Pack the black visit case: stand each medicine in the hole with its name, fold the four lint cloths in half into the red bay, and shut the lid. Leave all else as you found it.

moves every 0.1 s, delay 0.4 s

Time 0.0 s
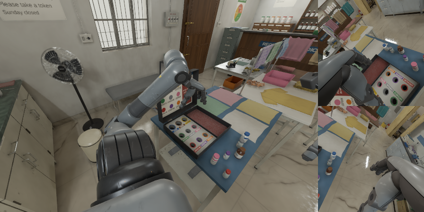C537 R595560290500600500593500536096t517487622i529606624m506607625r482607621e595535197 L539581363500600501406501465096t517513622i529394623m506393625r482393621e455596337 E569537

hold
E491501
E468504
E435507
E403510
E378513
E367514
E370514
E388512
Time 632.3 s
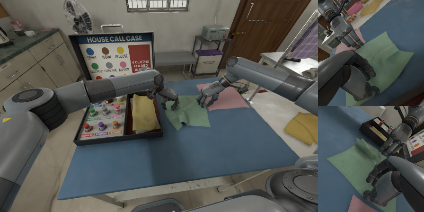C546 R565616365498600500401498490020t517529624i525565625m506565624r487540567e612553288 L514615361501600500401501487024t516475624i525436625m506435624r487460567e425555300 E489546

R493500473 L511499476
R493501473 L510502475
R495506477 L508509480
R496511482 L506516487
R498513491 L503517494
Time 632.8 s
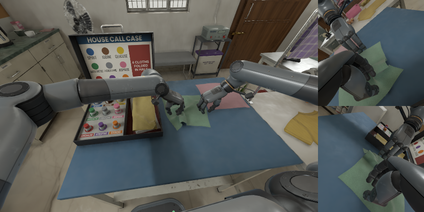C546 R561614352498600500401498490020t517529624i525565625m506565624r487540567e617545279 L519613349501600500401501487020t517472624i525436624m506435624r487460567e421550299 E489546

R499512498 L501512499
R500507500 L500507500m500500501
Lm500497502
hold
hold
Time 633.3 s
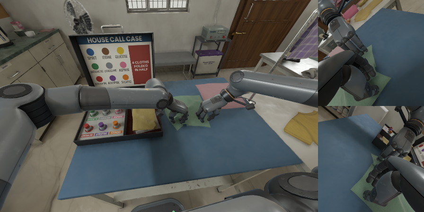C546 R559619342498600500401498490020t517529624i525565625m506565624r487540567e618540273 L523619341501600500401501487019t517472624i525436624m506437623r487460567e421551299 E489546

R500503500500500499500 L500503500
R500506500 L500506500
R499505500
Li500498501
hold
hold
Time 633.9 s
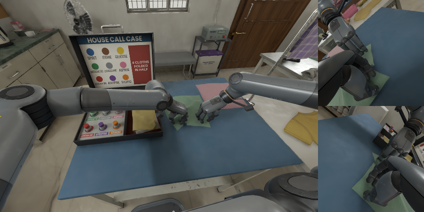C546 R559621342499600500401498490020t517529624i525565625m506565624r487540567e618541274 L523620341501600500401501487020t517472624i525436624m506435625r487460567e421552299 E489546

R503503500 L497504500
R506503501 L495505499i500497501
R509503501 L492505498m500498501e494496498
R512502501i500498500 L490505497
R514503501t500497500 L490505496499500501500i500502499
R513503502500500499500i499494499 L490505496i500504499
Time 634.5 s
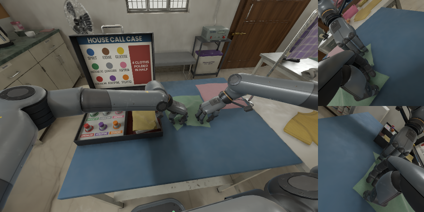C546 R559621343499600500401499490019t517530623i525565625m506565624r487540567e618541274 L523621341502600501401502487020t517472624i525436625m506436624r487460567e421552300 E489546

R513503502 L489505497i500506499m500501500
R513503501i499491498 L489504498m500502499
R511503501t500501500i499491498 L491504498m500505499
R508503501i499491498 L493504498i500500499
Li500499500m500505499
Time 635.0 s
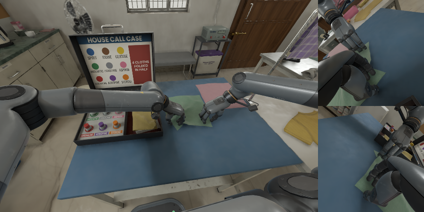C546 R564621343498600500401498490022t517529623i526570626m506565624r487540567e618540273 L519620340503600501401503487023t517472624i525431625m506433625r487460567e417551298 E489546

Ri499493498 Lm500505499
hold
hold
Ri500499500
Rt500499501i500504501m500499500
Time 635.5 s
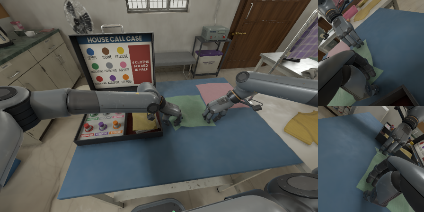C546 R568621343498600500401498490019t517529623i525564625m506565624r487540567e619540273 L515621339502600501401502487021t517472623i525436624m506433625r487460567e414551297 E489546

Ri500505502
Rt500498501i500505501
Ri500504501m500499501 L500503500499500502500t500496500i500505500m500503500
Ri500504501 L500502500499500504500
Rt500497501i500504501 L500502500499500507500t500499500i500501500m500501500
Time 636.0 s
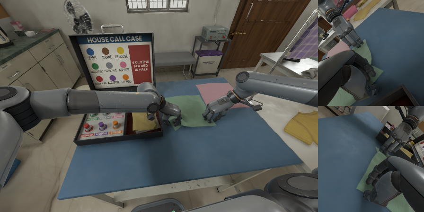C546 R568621343499600500400499490016t517530623i525560624m506565624r487540567e619540273 L515621339502600501401502487019t517471623i525435625m506437624r487460567e414551297 E489546

L499502500499500509500t501493498i500505498m500504499r500500499
Rt499497500i500504501 L497502500498500510500t500499500i500503499m500500501r500500501
Rm500500499 L495502500498500510500t500495499i499506499m500502499r500500499
L493502500499500509500t501491497i499507498m500504498r500500497
Ri500503500 L491502500499500507500t501490497i499509498m500505498r500500497
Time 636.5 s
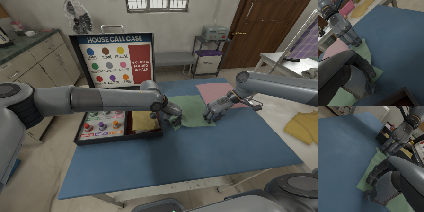C546 R568621343499600500401499490018t517530624i525563625m506564625r487540567e619540273 L515620339495600500401495487014t517468623i525436625m506440624r487460567e416549298 E489546

Rt500499500 L490502499499500505500t500504501i500500501m500497501r500500501
L491500499i500496502r500500503
L492501499t499508503i500495502
Rt501500500 L493503499
Ri500502501 Li500499500
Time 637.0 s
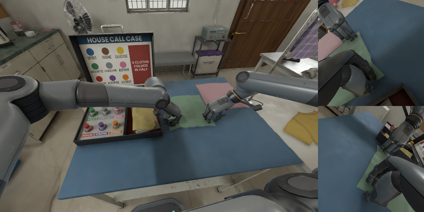C546 R568621343499600500401499490021t516528624i525565624m506564624r487540567e618540272 L512621339481598497403481488000t518458620i524444623m506445623r487460564e421545299 E489546

L496504499i500501499
Rt500501500 Li500502499
Rt500501500 Li500503499
Li500504499
R500499500t500501500 L498501500t500502500
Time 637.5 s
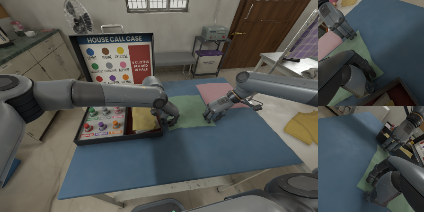C546 R568621343499600500401499490021t517528624i525565625m506564624r487540567e618540273 L509620338480598497403480487012t517466624i525436626m506439624r487460567e419545299 E489546

R500494500t500502500 L499495500500500499500i500504499e499493499
R499488500t500501500 L501488500501500498500e496493498
R499484499i500499500 L501485500501500498500t500503500i500499500e496495498
R499487499i500498500 L501488500500500498500t500501500e498497499
R500494500 Le498499499
Lt500499500
hold
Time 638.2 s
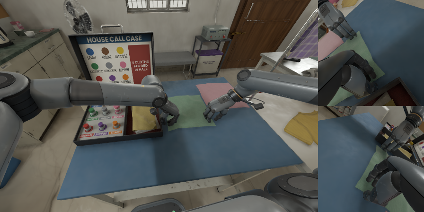C546 R568619343499600500401499490020t517529624i525567625m506564624r487540567e618538271 L509618338481598498403481488010t517466623i525441624m506439624r487460567e418543298 E489546

hold
R498499508t500495500i500504500m500505501 L505498500500500498500t500506500i501494500m500494500
R495498518t500490500i501509500m500510501 L510497502500500497500t500512500i501489500m500489500
R493497527500500499500 L514498504501500496500t500512500i501488500m500488500
R492497532m500505500e493521524 L517498504501500495500
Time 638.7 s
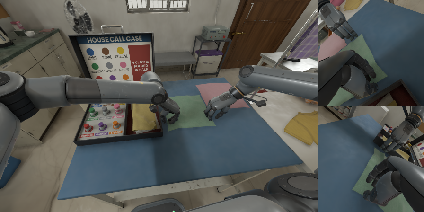C546 R568615343499600500401499490019t517529624i525565625m506564624r487540567e618537271 L510615338483598498402483487011t517467623i525439624m506439624r487460567e417542298 E489546

R490497533500499499500e489519528 L518498504501500496500t500504500
R490496533 L518499504501500497500
R490496533 L519500503500500497500
R489497532501500499500 L519501503500500497500e514502504
R483498528 L518501504501500497500
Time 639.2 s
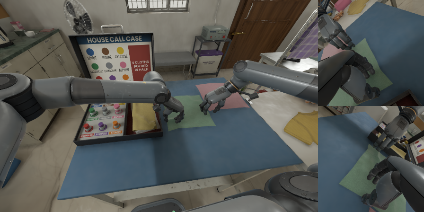C546 R566614354500600499401500490037t517520624i526573625m506574625r487540567e617545279 L516613339489599498401489487035t517479623i526427624m506427624r487460567e420544299 E489546

R476499523501499500500 L518501504501500497500
R472500520 L519501503501500497500
R470501518 L519501504501500497500
R470501518501499501500 L518501504
R470502517 L518502503500500498500
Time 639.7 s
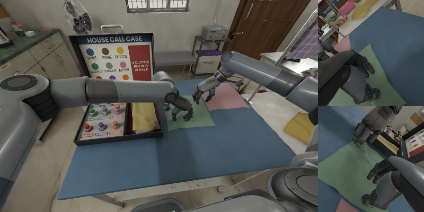C546 R559613371501600499401501489038t517520624i526574625m506574625r487540567e608555294 L527614341494600499401494487038t517480623i526426624m506426624r487460567e427546301 E489546

R472505516500500501500 L516505503500500497500
R475508514 L513509502
R485512508 L507509501501500499500
R496513502 L502508500
R501508500
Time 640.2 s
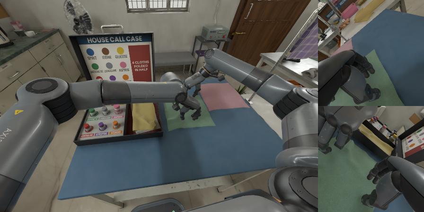C546 R543613382500600499401500487038t517520624i526574625m506574625r487540567e596560306 L537614344498600500401498488038t517480623i526426624m506426624r487460567e436550302 E489546

hold
L500500500
hold
hold
R500503500499500501500 L499503499500500499500
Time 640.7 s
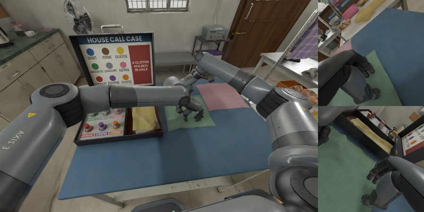C546 R536619386499600499401499487038t517520624i526574625m506574625r487540567e589563310 L541619344500600500401500488038t517480623i526426624m506426624r487460567e439553302 E489546

R499506500498500501500 L498506499e498500500
R499507500e497500502 L498507500
R500506500 L499505501
R500503500 L500503500
hold
hold
